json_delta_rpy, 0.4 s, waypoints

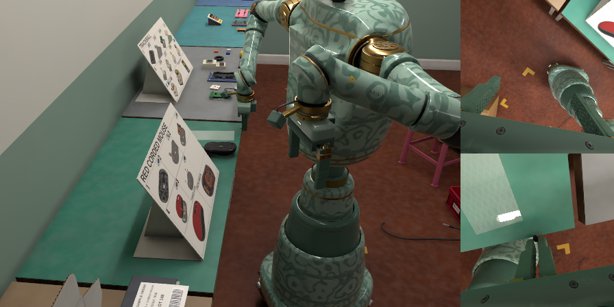R 181 -373 15, 0 -1 -100, -41 -91 1, 6. L 339 441 377, 0 0 -100, 0 -100 0, 110. Base. Camera 725 1137 903, -26 -81 -53, -95 31 -1

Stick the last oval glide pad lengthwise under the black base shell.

{"right": {"position": {"x": 6.9, "y": 4.6, "z": 40.2}, "rotation": {"roll": 0.1, "pitch": 0.5, "yaw": -0.1}, "grip": 0.07}, "left": {"position": {"x": 0.1, "y": -0.1, "z": 0.0}}}
